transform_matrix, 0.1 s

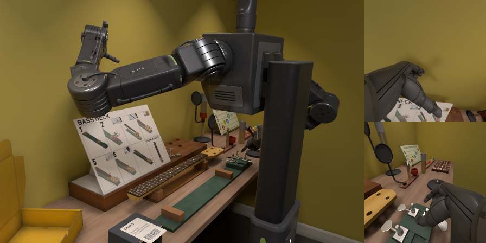R 204 -444 38, 63 6 -77, 10 -100 0, 24, tips 13 14 105, 13 64 105, 5 37 62, -8 34 55, -18 32 50. L 552 145 469, 13 -88 -45, -94 -25 23, 81, tips 13 10 103, 18 -89 104, 3 -89 105, -11 -90 102, -24 -88 86. Base. Camera -350 892 525, 56 -79 -24, -81 -59 3
right matrix: 0.768 0.097 0.633 0.204 0.074 -0.995 0.064 -0.444 0.636 -0.002 -0.771 0.038; gripper: 0.024; thumb: 0.013 0.014 0.105; index: 0.013 0.064 0.105; middle: 0.005 0.037 0.062; ring: -0.008 0.034 0.055; little: -0.018 0.032 0.050
left matrix: 0.315 -0.940 0.128 0.552 -0.399 -0.253 -0.881 0.145 0.861 0.227 -0.455 0.469; gripper: 0.081; thumb: 0.013 0.010 0.103; index: 0.018 -0.089 0.104; middle: 0.003 -0.089 0.105; ring: -0.011 -0.090 0.102; little: -0.024 -0.088 0.086
base: 0.000 0.000 0.000

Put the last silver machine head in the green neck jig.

right matrix: 0.736 0.302 0.606 0.249 0.232 -0.953 0.194 -0.406 0.636 -0.002 -0.772 0.062; gripper: 0.025; thumb: 0.013 0.013 0.105; index: 0.013 0.065 0.105; little: -0.018 0.032 0.049
left matrix: 0.315 -0.940 0.128 0.552 -0.399 -0.254 -0.881 0.145 0.861 0.227 -0.455 0.469
